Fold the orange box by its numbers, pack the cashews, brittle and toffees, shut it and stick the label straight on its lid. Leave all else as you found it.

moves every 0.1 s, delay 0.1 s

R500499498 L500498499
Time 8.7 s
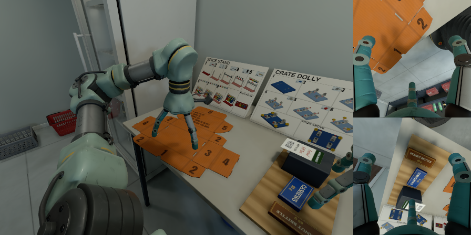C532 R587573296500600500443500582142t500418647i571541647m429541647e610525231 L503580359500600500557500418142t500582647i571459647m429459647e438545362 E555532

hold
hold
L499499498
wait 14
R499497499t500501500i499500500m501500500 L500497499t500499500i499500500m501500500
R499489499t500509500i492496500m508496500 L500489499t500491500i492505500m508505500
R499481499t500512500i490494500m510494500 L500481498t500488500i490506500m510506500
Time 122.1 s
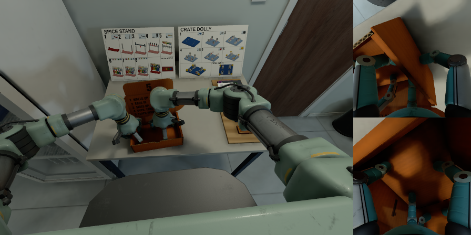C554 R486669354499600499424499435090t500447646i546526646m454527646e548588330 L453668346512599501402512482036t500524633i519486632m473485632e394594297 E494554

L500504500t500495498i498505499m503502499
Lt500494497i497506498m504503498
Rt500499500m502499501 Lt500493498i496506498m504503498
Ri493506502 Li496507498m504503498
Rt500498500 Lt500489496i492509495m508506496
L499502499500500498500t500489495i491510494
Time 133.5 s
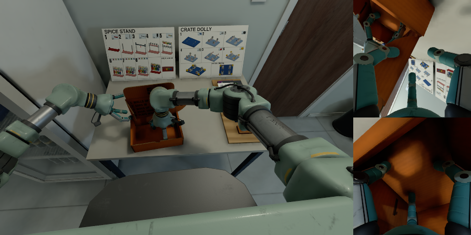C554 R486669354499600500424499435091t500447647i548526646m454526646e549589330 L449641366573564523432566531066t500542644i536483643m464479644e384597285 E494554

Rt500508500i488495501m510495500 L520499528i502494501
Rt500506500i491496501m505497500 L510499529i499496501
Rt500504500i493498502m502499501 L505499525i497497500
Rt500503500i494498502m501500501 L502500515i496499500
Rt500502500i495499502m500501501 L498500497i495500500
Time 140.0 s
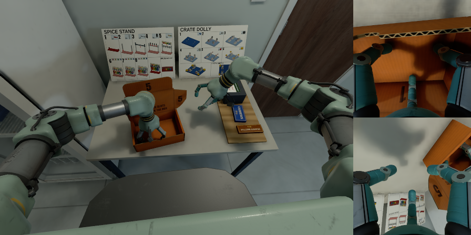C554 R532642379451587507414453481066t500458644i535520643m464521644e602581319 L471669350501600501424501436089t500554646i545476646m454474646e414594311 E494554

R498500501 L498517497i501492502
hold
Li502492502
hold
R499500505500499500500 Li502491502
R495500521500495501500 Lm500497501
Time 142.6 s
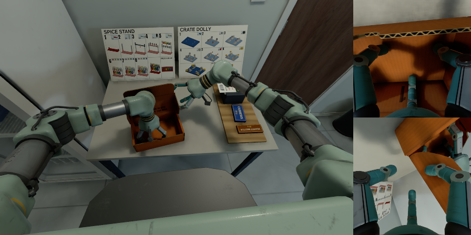C554 R501641379425566493447434446064t500458644i533516642m464521644e582593324 L471669350500600501424501435093t500554647i548468646m454474646e414594311 E494554

R462500507i505508502 Li503496501
R469500515 Lt500495500i496506502m504501501
R478500521500500500500 Lt500492500i490512501m509505500
R484500522i498502500 Lt500487499i484516500m515508499
Ri496501500 Lm515508499
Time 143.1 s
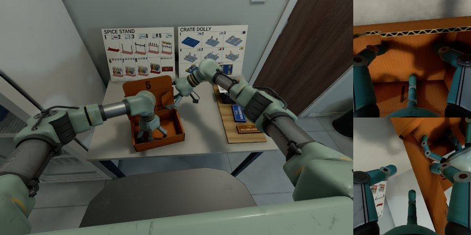C554 R488641383424564490451433444070t500458644i541523644m464521644e567593327 L472669350500600501424501435095t500555646i549466646m455476646e415594311 E494554

R498500504i495500499 Li485514500m512505499
R512499487499502499500i494499499e529504494 Lt500489500m504501500
R526500475497504499500i493498499e553508488 Lt500493500i493507501m498498501
R543500475497505497500 Lt500496501i497504502m495497502
R553500482498507494500i495497500 Lt500497501i500502502m494497502
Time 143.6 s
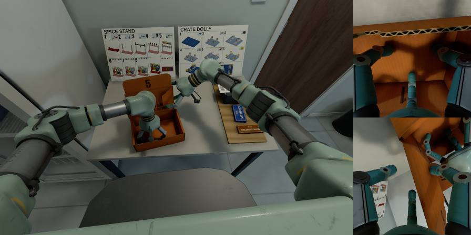C554 R492641381424565491449433446068t500458644i536523644m464521644e569592327 L472669350500600501424501435078t500552646i541474645m465479645e416594311 E494554

R558500486496509487500i497497500 Lt500498501i501502502m493496502
R556499482492511481500i500498500 Lt500499501i502501502m492495502
R548497477488515477500i502499500
R540493472486519476500 Li503500502
R531488470483523477500i502500500 Lt500499501m492495502
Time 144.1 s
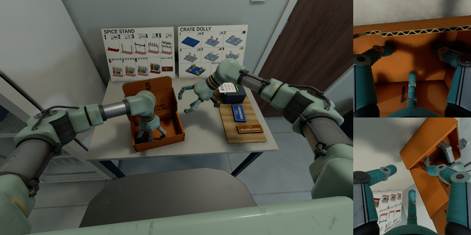C554 R515641373440580495427443462066t500458644i534520643m464521644e592587322 L471669350500600501424501435080t500553646i541475645m463479645e415594311 E494554

R524484470483524479500 Lm493495501
R515487479487518485500
R507493489493510492500
hold
Lm495497501
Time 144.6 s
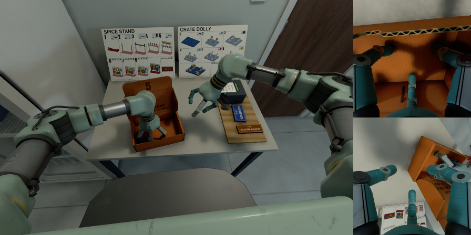C554 R524637363458591493410458492066t500458644i536520643m464521644e601574322 L471669350500600501424501435082t500553646i541475645m460477645e415594311 E494554

hold
hold
R508494512497513496500 L496499495t500485499i490507500m513507499
R519489525495526492500 L496481495t500473496i476515495m527515493
R528484535494536489500 L498463495501498500500t500463490i462524486m540523483
R530482535494539489500 L501448496501494500500t500469486i464522482m533519476
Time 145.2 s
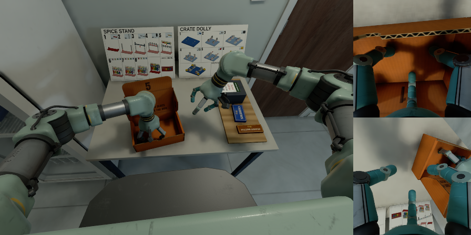C554 R527636366461592495408461505066t500458644i536520643m464521644e601572321 L471668348500600500424500435058t500539645i533480645m471483644e414593310 E494554

R531481534494539489500 L504448490500483500500t500482488i478513481m520512474
R531481534494539489500 L507456485499472500500t500521502i511493498m485492501
R531482536493539488500e478475514 L508472482499463500500t500518500
R530483537493540488500e472476516 L506487481499458500500t500510498e499489503
R529483538493540488500e467478518 L504498481499455499500t500496496e499498500
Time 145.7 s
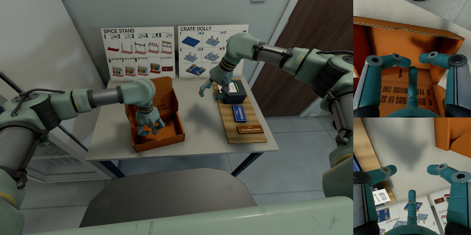C554 R541629382477597504422479559066t500458644i536520643m464521644e598561324 L473650344500600501445500417023t500528637i513492631m486493630e410580313 E494554

R529484537494539488500 L503504480499453499500t500501500i496503497m504502498
R527484534494536489500 L502506480500455500500t500495497i485509489m515508490
R525485531495533490500 L501507481500458500500t500497500i502499501m499499501
R520488523496527492500 L501511484500466500500
R513492513 L500520489500478500500t500499501
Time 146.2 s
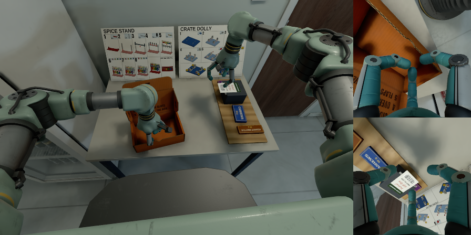C554 R554623398495600501464497593066t500458644i536520643m464521644e583554331 L475651336500600500507500400015t500523632i510494627m489494627e410579313 E494554

R505495504499507497500 L501525493m496497502
L500519496
L500509498
R500499497
hold
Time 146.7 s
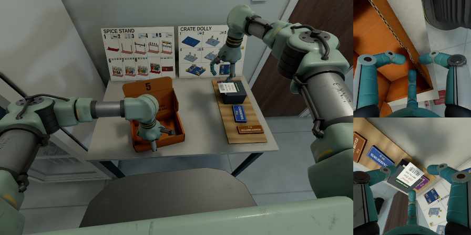C554 R557621402500600499478501598066t500458644i536520643m464521644e576554333 L475659333500600500526500403028t500522633i519489633m481489632e410583312 E494554

hold
L500508498
L500516497
L501516497
hold
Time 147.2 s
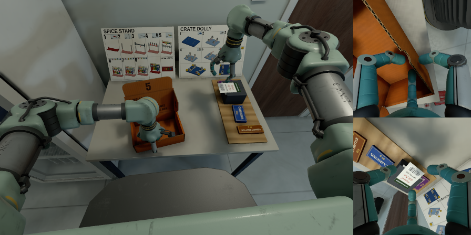C554 R557621402500600499478501598066t500458644i536520643m464521644e576554333 L475662333500600500526500403029t500522633i519489633m481489633e411585311 E494554

L500502499
hold
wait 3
R500498496
R500497495 L499498497
R501497494
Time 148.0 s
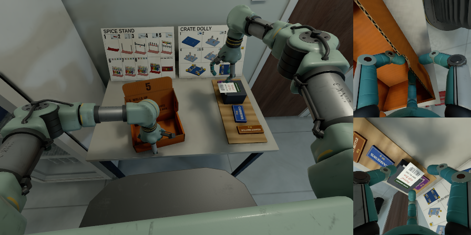C554 R557621401500600499478501597066t500458644i536520643m464521644e576554333 L475664333500600500526500403029t500522633i519489633m481489633e411587310 E494554

hold
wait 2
L499499499
Rt500496502i504502502m496502502
Rt500484505i514508505m486508505
Rt500473505i523514505m474515504
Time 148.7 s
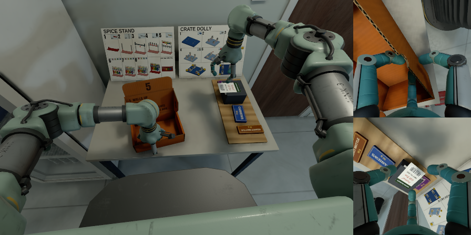C554 R558621401500600499478501598068t500457644i536521644m463521644e578553333 L475664332500600500526500403029t500522633i519489633m481489633e411587310 E494554

Rt500466501i526515502m472516501
Rt500477498i522513498m479512498
Rt500488498
hold
Rt500498499
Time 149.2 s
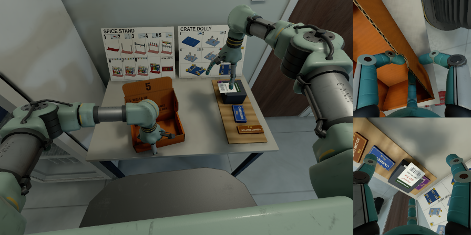C554 R558621401500600499478501598142t500420647i569540647m431540647e578553333 L475664332500600500526500403029t500522633i519489633m481489633e411587310 E494554

R500498496t500503500i498499500m501499500 Lt500496500i498501500m502501500
R506501486501496500500t500513500i491495500m509495500 Lt500494500i496503500m504503500
R513505472501490500500i490494500m510494500 L501498499t500494500i496503500
R520508458500485500500t500510499i491495499m509495499 L502498499t500496500i496503500m504503500
R525510448500482500500t500506499i491495499m508495499 Lt500496500i495502500m504502500
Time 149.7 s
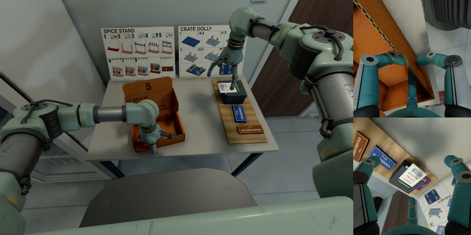C554 R560622397500600500474500596127t500429647i562536647m438536647e585553331 L475664332500600500526500403020t500517633i516491633m484491633e411587310 E494554

R527511443500480500500t500505500i496498500m503498500 Lt500496500i495502500m504502500
R528513441500479500500t500505500i496498500m504498500 L500499499t500496500i495503500m505502500
R527513441499478501500t500500501i491495501m509495501 L499500499t500495500i495503500m505502500
R527513441499478500500t500495500i499500500m501500500 L499500499t500495500i495503500m504502500
R527513441499478500500t500501500i497498500m502499500 Lt500500499i500500499m504503500
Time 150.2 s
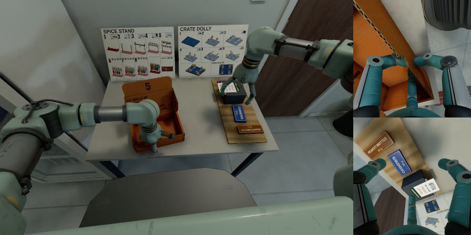C554 R571627375500600501447500585108t500437647i553531647m447531647e610554317 L475664333500600500526500403007t500511633i510494633m490494633e411587311 E494554

R527513441499478500500t500515500i485491499m516491499 Lm505503499
R528513441499478500500t500503500i501500500m500500499 L500500501500498500500t500501499m505504499
R528513441499478500500t500499500i506503500m495503500 L503500505500495500500t500494496i493505495m506504494
R528513441500479500500t500495499 L505499511500492500500t500486491i483510487m514509485
R528513441500479500500 L507498515500490500500t500480485i477513478m521513476
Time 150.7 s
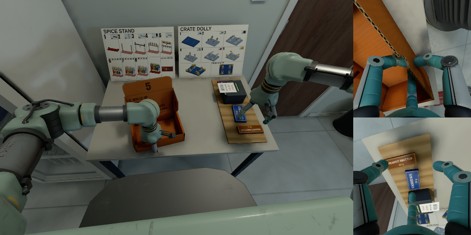C554 R583634350500600500422500563099t500440647i549528647m451528647e628557298 L476664333500600500528500404003t500511632i508495632m495496633e411587311 E494554

R525511446500481500500 L506498515500490499500t500480484i478514476m521514475
R516507464499487500500 L504498510
L501499504
R500499495
hold
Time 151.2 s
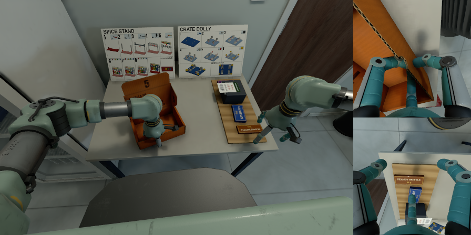C554 R592638332500600500410500543107t500439646i553530647m447531647e637559282 L478664339500600500538499408000t500509632i506495631m495495632e414587313 E494554

R499498499500500500500
hold
hold
hold
hold
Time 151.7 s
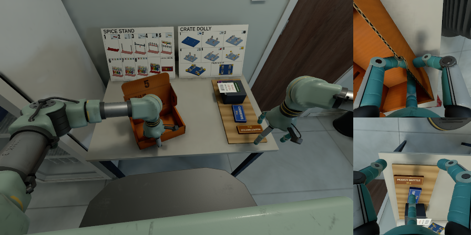C554 R592638331500600500409500542107t500439646i553530647m447531647e638559281 L478664339500600500539500408000t500509632i506495631m495495631e415587313 E494554

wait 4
Lt500486489i484511484m516511484
Lt500496497i495504496m505504496
Lt500501500i501500500m499500500
Lt500502500i502499500m498499500
Lt500503500i503498500m497498500
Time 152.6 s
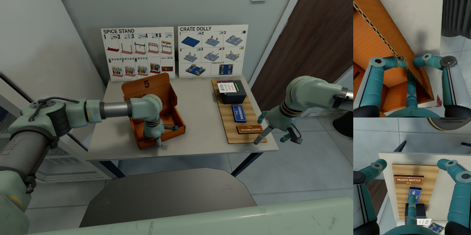C554 R592638331500600500409500542107t500439646i553530647m447531647e638559281 L478664339500600500538500408002t500511632i507494632m494495632e415587313 E494554

Lt500504500i504498500m496497500
Lt500513500i511494500m488494500
Lt500514500i514493501m486493500
Lt500510500i511495501m488495501
hold
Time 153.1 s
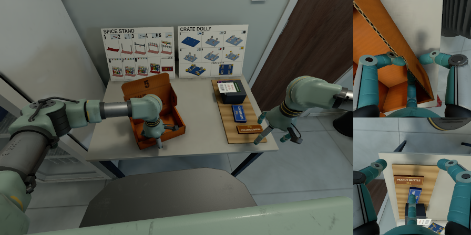C554 R592638331500600500409500542107t500439646i553530647m447531647e638559281 L478664339500600500538499408030t500525633i519488632m482488632e415587313 E494554

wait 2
Li501500500
L499498499
L499494499
L499477499
L499462499
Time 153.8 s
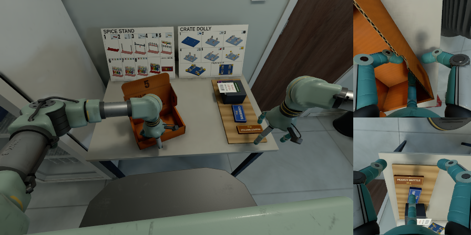C554 R592638331500600500409500542107t500439646i553530647m447531647e638559281 L478663339500600500538499408037t500527633i523487633m477486633e415587313 E494554

L498458498501501500500
L496465497501504500500
L491472495502509500500
L486476494503515499500
L479479491505523498500
